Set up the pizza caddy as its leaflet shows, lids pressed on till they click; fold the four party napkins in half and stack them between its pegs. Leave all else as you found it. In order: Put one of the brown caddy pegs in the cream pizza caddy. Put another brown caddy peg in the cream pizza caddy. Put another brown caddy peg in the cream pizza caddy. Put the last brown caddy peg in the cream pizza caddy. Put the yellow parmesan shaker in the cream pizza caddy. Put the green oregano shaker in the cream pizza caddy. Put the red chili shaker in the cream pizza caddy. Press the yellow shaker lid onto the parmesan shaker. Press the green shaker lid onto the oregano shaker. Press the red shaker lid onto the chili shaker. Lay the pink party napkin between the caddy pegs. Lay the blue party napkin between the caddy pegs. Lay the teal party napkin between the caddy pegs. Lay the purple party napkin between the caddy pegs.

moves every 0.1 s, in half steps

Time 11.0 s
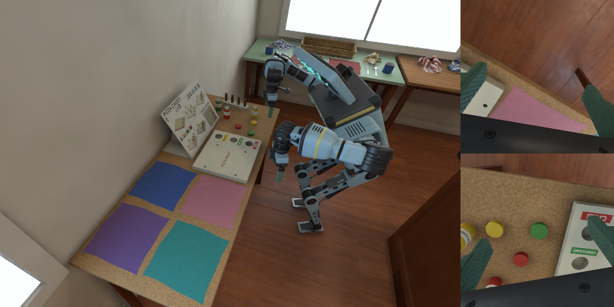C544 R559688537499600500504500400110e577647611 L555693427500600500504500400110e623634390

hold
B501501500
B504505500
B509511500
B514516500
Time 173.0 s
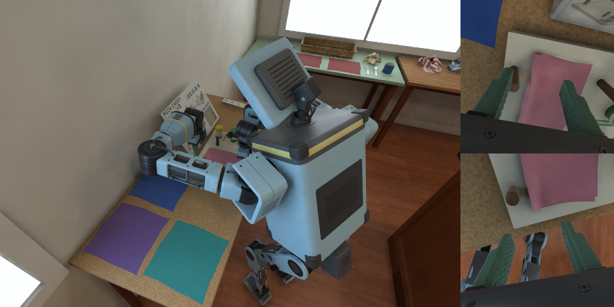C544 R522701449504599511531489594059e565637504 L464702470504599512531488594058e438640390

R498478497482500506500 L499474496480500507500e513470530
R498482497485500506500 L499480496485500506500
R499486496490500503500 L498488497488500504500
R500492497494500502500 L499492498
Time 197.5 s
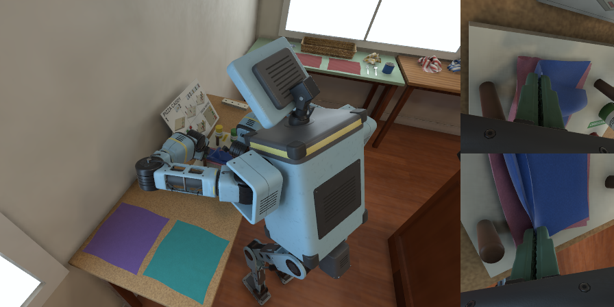C544 R521721457513591539528458586002e555644495 L471722475513591540529458586002e435653384

R500498500500500500522 L498500501500500500522
R503498500 L497498502
R506498498 L494496502
R506496498 L496496501
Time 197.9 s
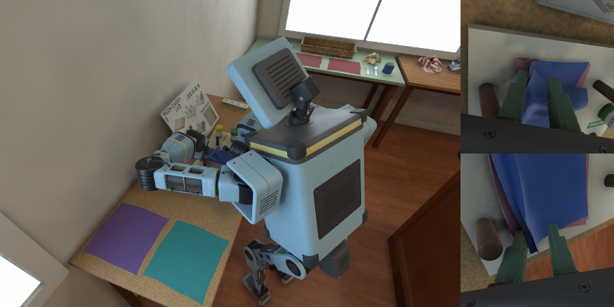C544 R522720457513591539528458586024e555644495 L470722475513591540529458586024e435653384

L496498501
L498498501
hold
hold
hold
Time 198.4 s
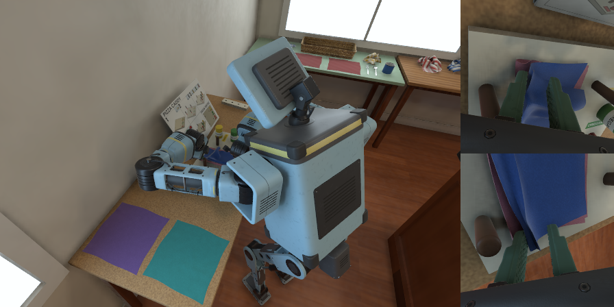C544 R522720457513591539528458586024e555644495 L469721475513591540529458586024e435653384

R502494496 L498494497
R502488493 L495488496
R502482489 L492482493
R500476487 L491478492
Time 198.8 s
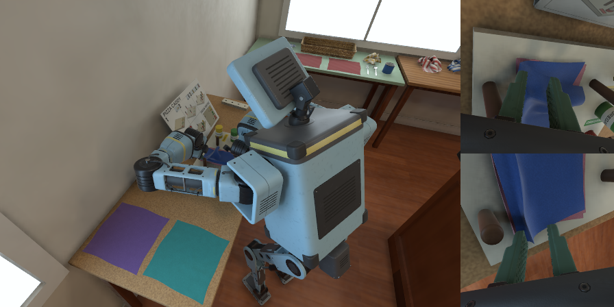C544 R522717455513591539528459586024e555643495 L468718474513591540529458586024e435652383

R500472487 L490474490
R502472486498502501506 L488472491496500501507
R500476487491502504500 L492472493490500503500
R500476493485500506515 L496474495486500505511
